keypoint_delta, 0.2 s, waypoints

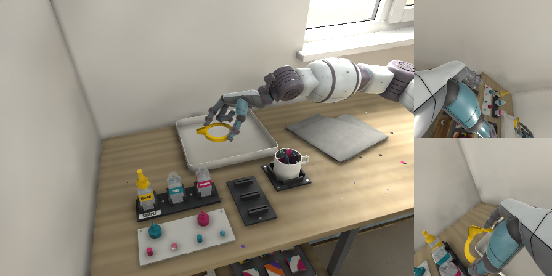R 11 502 730, -55 65 -52, -69 -1 72, 59, tips 22 3 154, 22 110 155, 9 55 79. L 214 315 64, -22 18 96, 86 -43 28, 119, tips 21 13 152, 30 -130 154, 6 -130 154. Base. Camera 670, -3 59 80, 100 6 0

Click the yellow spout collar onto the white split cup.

R553502491503502507519503479t502542496i503458495m500500500 L500500500500500501500500500 B500500500
